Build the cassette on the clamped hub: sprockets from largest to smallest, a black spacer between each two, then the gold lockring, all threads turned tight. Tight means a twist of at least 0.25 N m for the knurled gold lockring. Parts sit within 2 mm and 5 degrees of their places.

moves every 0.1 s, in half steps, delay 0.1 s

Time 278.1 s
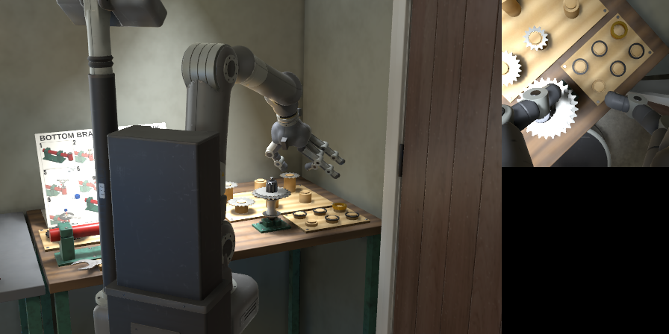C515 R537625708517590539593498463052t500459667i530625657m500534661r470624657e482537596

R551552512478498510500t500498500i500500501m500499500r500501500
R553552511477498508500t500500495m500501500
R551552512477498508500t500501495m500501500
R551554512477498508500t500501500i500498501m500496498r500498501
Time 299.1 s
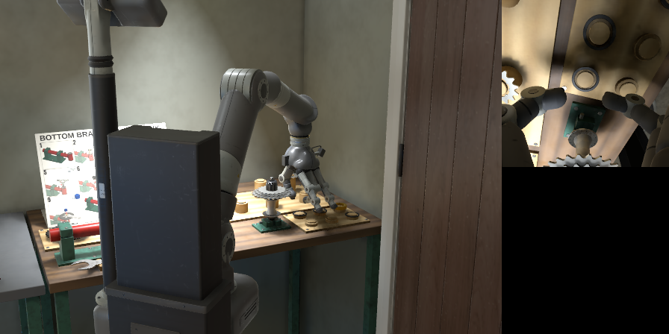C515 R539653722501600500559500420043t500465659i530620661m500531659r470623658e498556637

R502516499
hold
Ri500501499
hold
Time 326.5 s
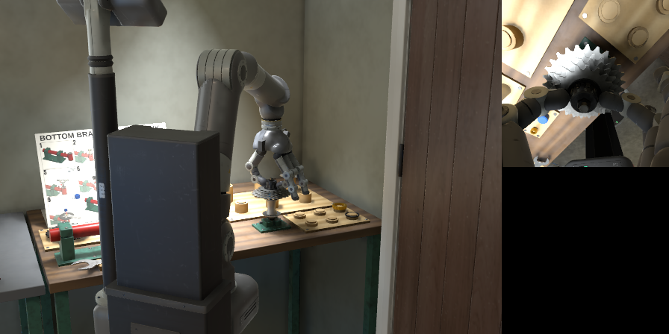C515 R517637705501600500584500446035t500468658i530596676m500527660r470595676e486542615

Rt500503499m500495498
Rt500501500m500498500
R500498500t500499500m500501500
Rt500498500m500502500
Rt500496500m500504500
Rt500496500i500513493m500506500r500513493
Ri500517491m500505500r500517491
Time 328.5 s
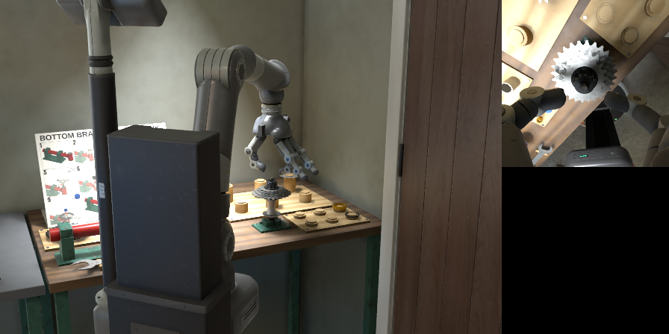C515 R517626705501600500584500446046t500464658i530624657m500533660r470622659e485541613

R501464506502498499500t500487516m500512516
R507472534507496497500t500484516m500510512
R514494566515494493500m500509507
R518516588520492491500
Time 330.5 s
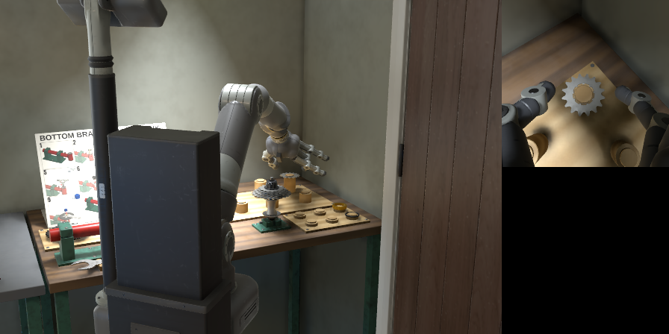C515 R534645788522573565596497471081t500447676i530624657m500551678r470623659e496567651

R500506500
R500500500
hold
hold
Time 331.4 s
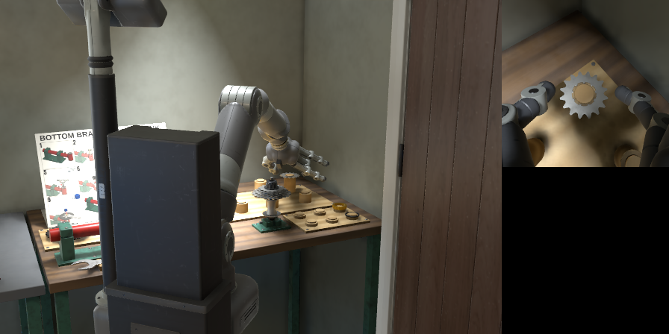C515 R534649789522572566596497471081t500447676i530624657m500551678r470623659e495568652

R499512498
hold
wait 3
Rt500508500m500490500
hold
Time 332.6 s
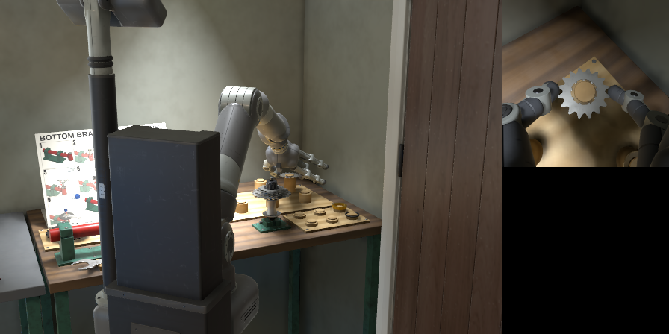C515 R534651788522572566596497471064t500454676i530624657m500541679r470623659e495568653

Rt500509500
Rt500510500
Rt500510499
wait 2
R500486500
R501472497
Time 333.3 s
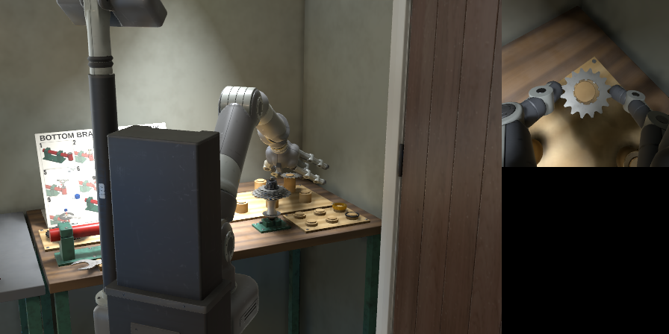C515 R534651788522572566596497471063t500457676i530624657m500544679r470623659e495568653

R499464492
R496468482501502502500
R491470460500504500500
R486472434500506500500
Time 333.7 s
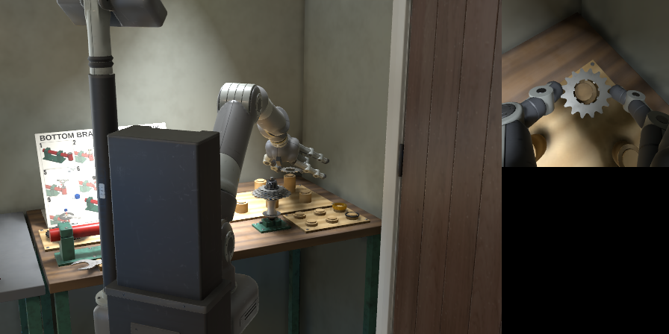C515 R534645787522572566595498470063t500457676i530624657m500544679r470623659e495565650

R479472415500506500500
R478472402500506500500
R476472399498508501500e467440416
R476470397498508501500
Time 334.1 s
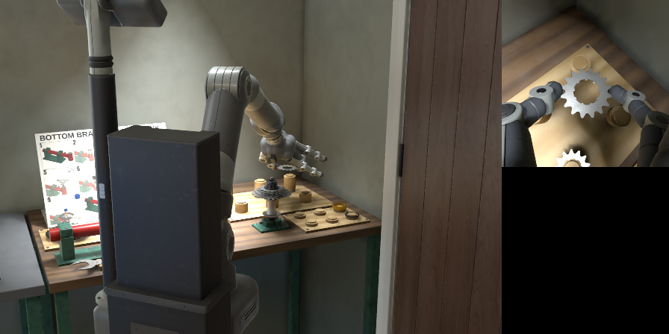C515 R530639769525571566594498466063t500457676i530624657m500544679r470623659e487552636

R478472398497508499500
R476472399497508499500
R476474397498508501500
R476474397498508501500
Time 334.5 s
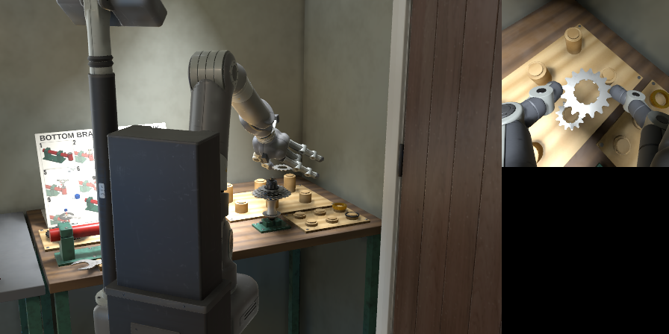C515 R525633747529571564592498461063t500457676i530624657m500544679r470623659e480542616

R476476397497508499500
R476476399497508499500
R478476398498508501500
R478478402498508501500
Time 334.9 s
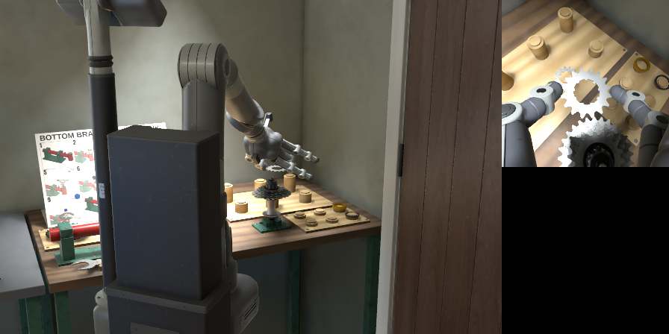C515 R520628727532571562590497456063t500457676i530624657m500544679r470623659e478536593

R481484419497506499500
R486494440497504499500
R493510466
R498522486
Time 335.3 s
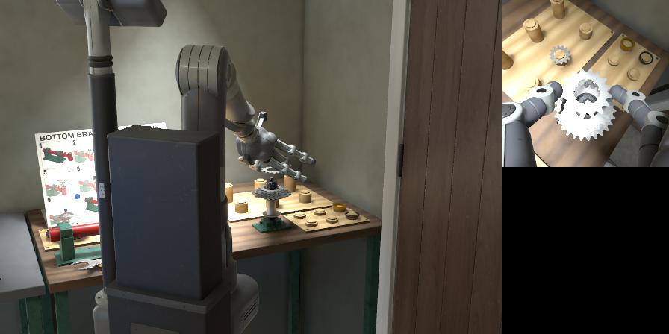C515 R516624706535571561588497452063t500457676i530624657m500544679r470623659e479536574

R498530496
R498528501
R500516500500502500500
hold
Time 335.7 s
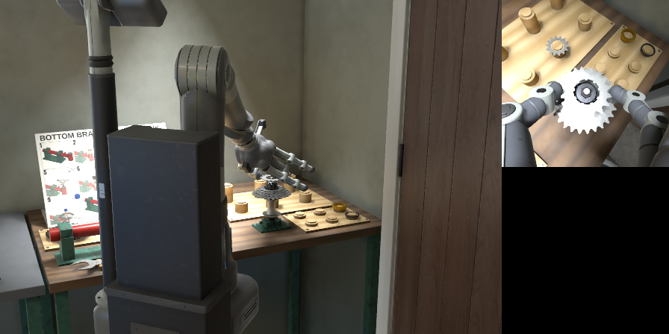C515 R515629704536572560587497452063t500457676i530624657m500544679r470623659e478536575

hold
hold
hold
R500502500
R500504500
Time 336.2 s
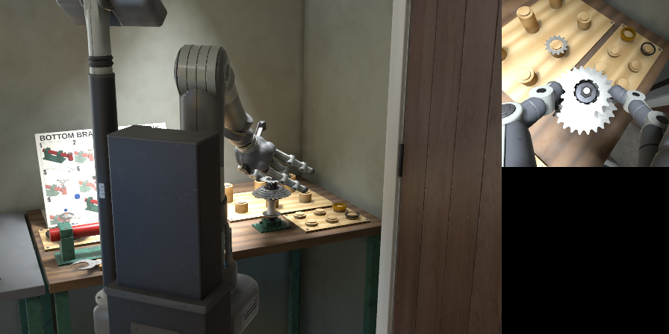C515 R515630704536571560587497451063t500457676i530624657m500544679r470623659e478536575

R498508501
R498512501
R500516500
R500518500
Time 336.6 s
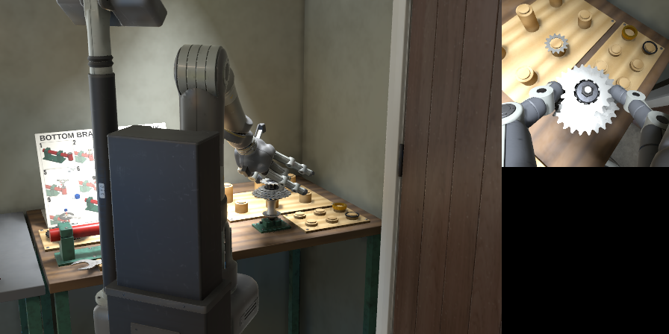C515 R515632704536571560587497451063t500457676i530624657m500544679r470623659e478536576

hold
hold
hold
R500500500
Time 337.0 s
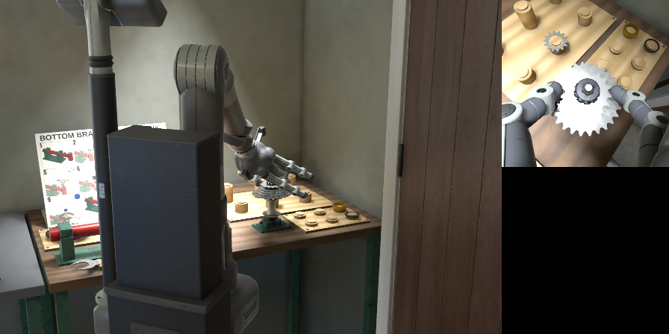C515 R515634704536571560587497451063t500457676i530624657m500544679r470623659e477536578

hold
hold
R500502500
hold
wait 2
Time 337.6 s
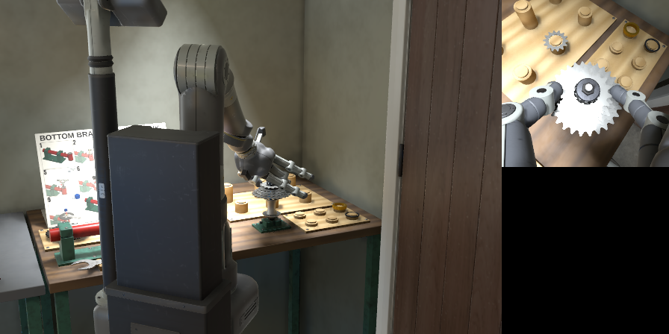C515 R515634704536571560587497451063t500457676i530624657m500544679r470623659e477536578

Rt500499500m500495500r500501499
Rt500500501m500499500r500501500
Rt500499500m500501500
Rt500498500m500503500r500501499
R500500500t500497500m500504500r500499501
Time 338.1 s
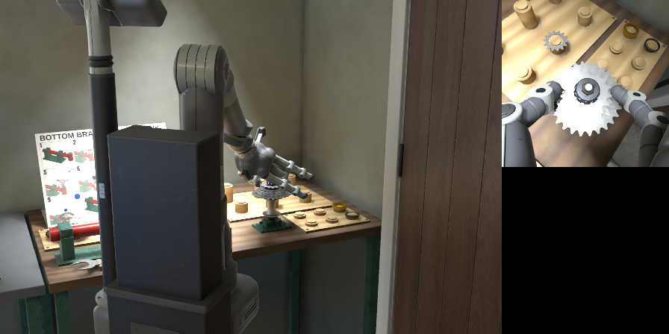C515 R515634704536571560587497451067t500456677i530624657m500546680r470623659e477536578

Rt500493500m500506500r500500501
Rt500492500m500505499r500501499
Rt500493499m500504499
Rt500495499m500502499
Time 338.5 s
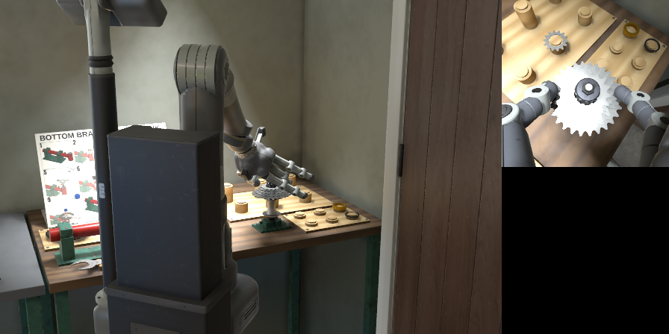C515 R515634704536571560587497451079t500449677i530624657m500552679r470622659e477536578

Rt500496499r500503497
Rr500504496
hold
Rr500505496
hold
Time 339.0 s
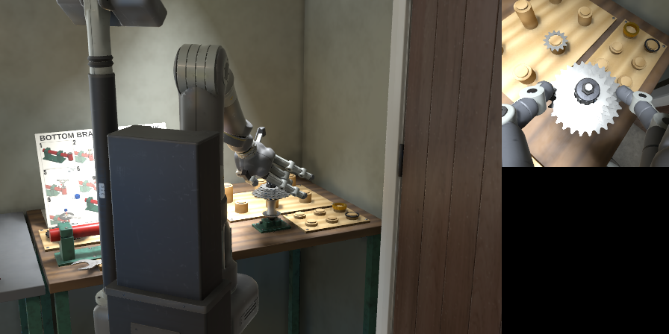C515 R515634704536571560587497451085t500445676i530624657m500553678r470622660e477536578

Rr500503497
R500490500t500509497m500492497
R500472500t500512492m500488492
R512456503497508503500t500512489m500488488
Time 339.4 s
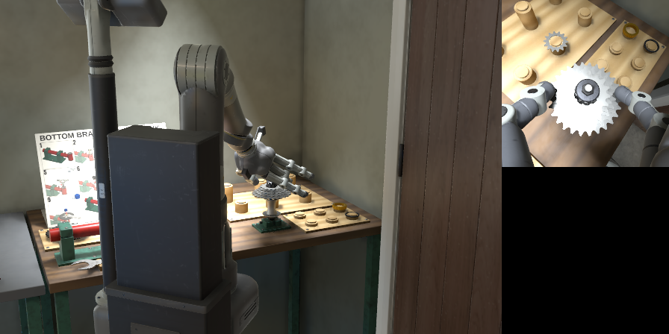C515 R515633704536571560587497451076t500449674i530624657m500548677r470625656e478536577

R535452509490524507500t500512486m500488485
R551468516485540511500t500509494i500499500m500498500r500499501
R560498521482548514500t500504500i500496504m500496502r500495505
R567520522484550518500t500498501i500501499m500498496r500500501
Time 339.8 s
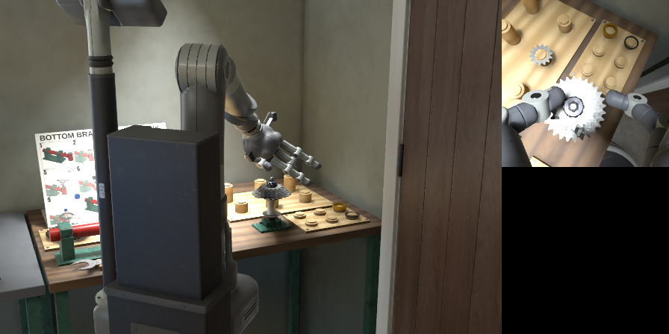C515 R523625706543578546575498433050t500463662i530623658m500537667r470625657e478536581

R570532523487550519500t500498498m500498493
R571534521489552520500t500499496m500500494
R571534521489552520500t500501496m500500498
R573534520490550522500t500500502i500503497m500497499r500501499
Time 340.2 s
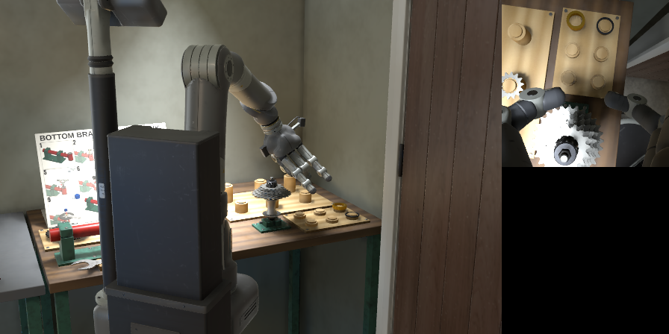C515 R538632710542588520544499410047t500463659i530621660m500534661r470623658e478538605

R573534520495550522500t500504500i500499500m500492497r500497502
R573534520496550521500t500500501i500504497m500499499r500501499
R572534518499550522500t500501498m500503501r500504496
R572536518502550523500i500508493r500503497
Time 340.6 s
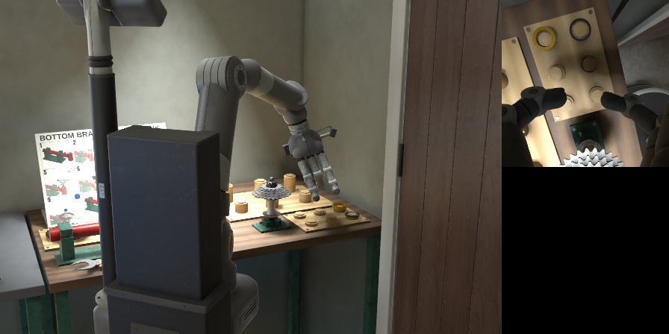C515 R554639714530595501506499400042t500465659i530619662m500530659r470620661e485547628

R574534517504550524500i500505496r500505496
R574534517508550523500m500501500r500503497
R573536516510550522500
R566536514511546519500r500505496
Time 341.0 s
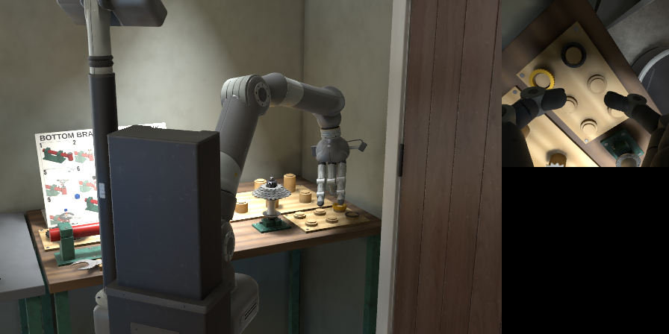C515 R570647718511599496467500406045t500465658i530625657m500533660r470620661e499560644

R556540512509540516500r500503497
R538540507507528510500r500505496
R517538503504512505500r500505496
R503526501
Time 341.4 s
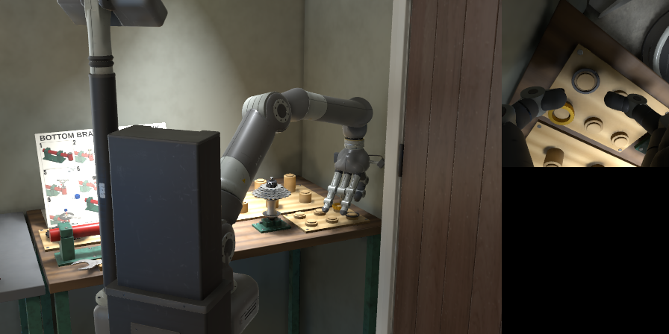C515 R580656720500600499444500417045t500465658i530625657m500533660r470621660e512572650

Rr500502498
R500502500
hold
hold
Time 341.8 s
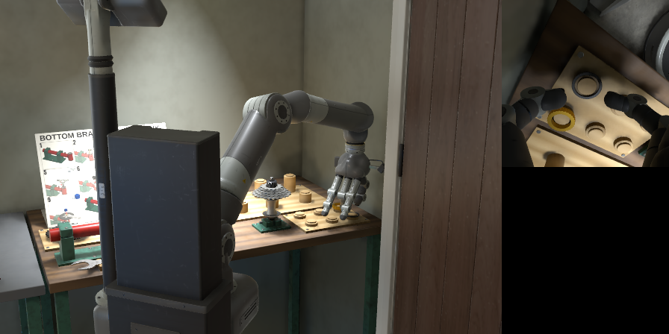C515 R580659720500600500443500418045t500465658i530625657m500534660r470624657e512573650

hold
R498510496
R498522495
R498526495
R499520498
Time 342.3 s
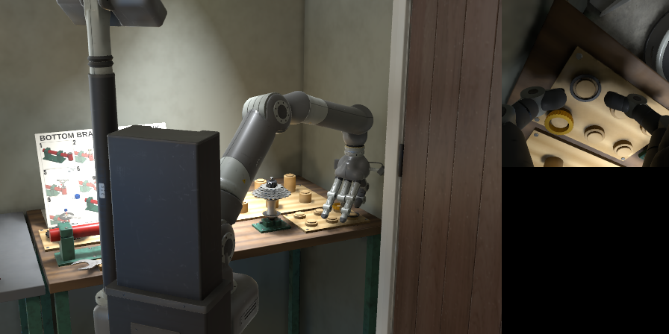C515 R580661720500600500444500417045t500465658i530625657m500534660r470624657e512573650

R500512500
hold
hold
hold
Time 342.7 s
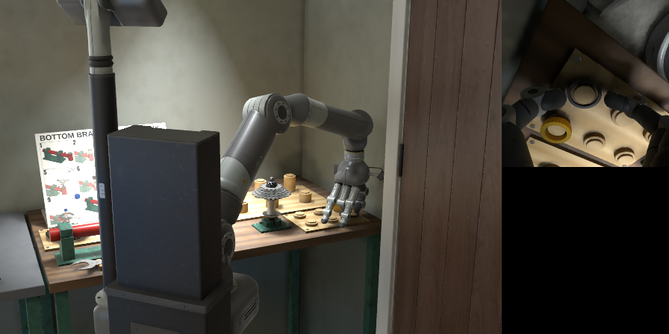C515 R579664720500600500444500417045t500465658i530625657m500534660r470624657e512573651

hold
Rt500503500m500495500
hold
Rt500506500m500495500
Rt500503499i500499501m500498499
Rt500505499i500496503m500495498r500496503
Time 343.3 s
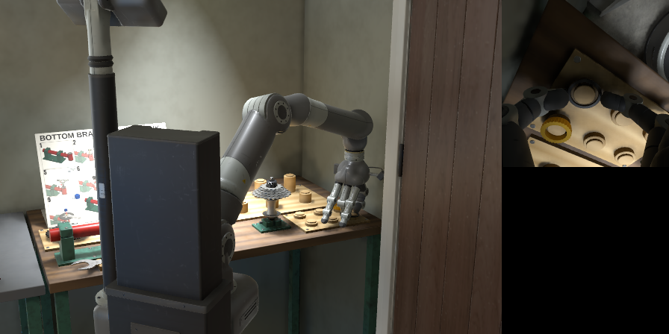C515 R580664720500600500444500417037t500469658i530625657m500529660r470624657e512573651

Rt500500499i500499501m500497499r500499500
Rt500503499i500496503m500493498r500497503
Rt500506497i500492506m500489496r500494505
Rt500507497m500488495r500492506
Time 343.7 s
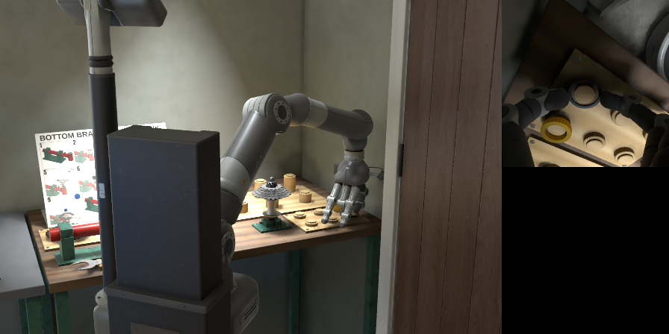C515 R580664720500600500444500417036t500468658i530623659m500528660r470622659e512573651

Rt500508497i500492506m500487495r500492506
Ri500492505r500492505
Ri500492505r500492505
Ri500492505m500488495r500492505
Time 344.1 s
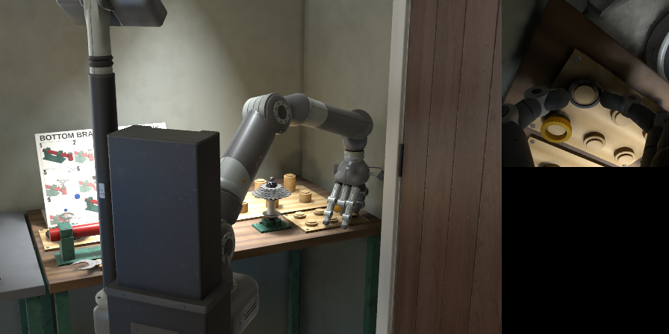C515 R580664720500600500444500417036t500468658i530610667m500528660r470611667e512573651

R500492500t500507497i500492505m500489496r500492505
R500474500i500492505r500492505
R492462497500494500500i500491504m500490496r500491504
R478460495500488500500i500493504r500493503
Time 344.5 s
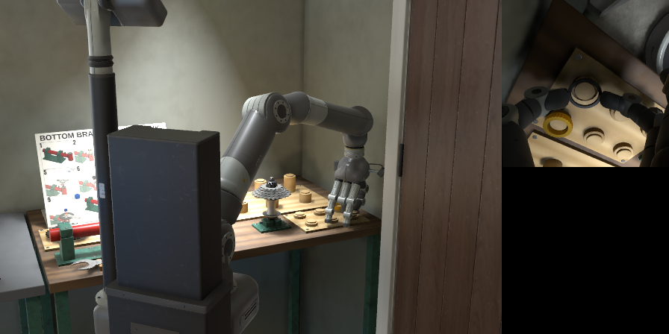C515 R579660720500600500444500417036t500468658i530601673m500528660r470601673e512573650

R461462491500478500500t500506497i500495502r500495502
R447458489500470500500e472454467
R436456485498464501500m500491496
R434454484498462501500
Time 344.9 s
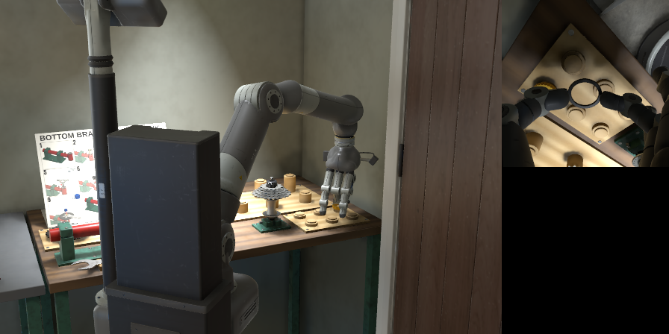C515 R570651717500600501461501408036t500468658i530594676m500528660r470595676e507565645

R432454485500462500500
R432454485500462500500
R432454485498462501500
R432454485498460501500
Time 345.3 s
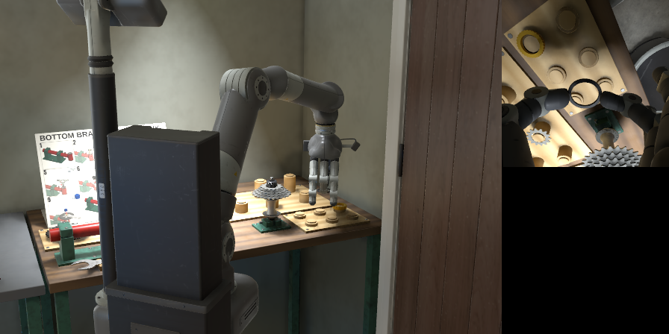C515 R555641714501600501489501401036t500468658i530594676m500528660r470595676e499555636

R434454484498460501500
R434454484498462501500
R430458485498462501500
R427464484498462501500
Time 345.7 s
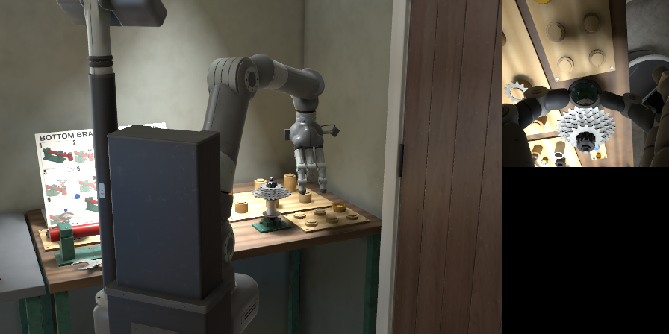C515 R540631711501600501519501402036t500468658i530594676m500528660r470595676e492547627

R426470483499462503500
R426476483499462503500
R434484484498468501500
R444492488500474500500
